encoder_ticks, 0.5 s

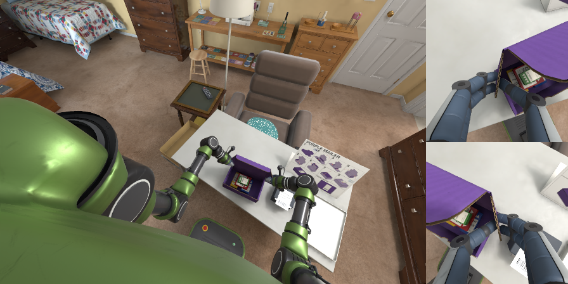R joints 5 2 85 47 -91 43, 525 -141 903, 42 24 -88, 51 -86 1, 0, tips 0 -6 144, 12 7 146, -12 10 145. L joints 2 2 85 47 -89 45, 527 120 903, 42 -24 -88, -51 -86 -1, 0, tips 0 8 144, 12 -5 145, -12 -7 145. Torso joints 792. Base. Camera 96 30 1784, 49 24 -84, 44 -90 0
2105,2066,3012,2583,1007,2533,0,0,-6,144,12,7,146,-12,10,145,2071,2068,3010,2586,1030,2556,0,0,8,144,12,-5,145,-12,-7,145,792,0,0,2048

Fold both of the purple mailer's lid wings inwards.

1997,1928,3108,2609,1356,2671,0,0,13,133,12,-13,135,-12,-4,139,1959,1934,3101,2607,1385,2695,0,0,-10,134,12,13,135,-12,8,139,791,0,0,2048
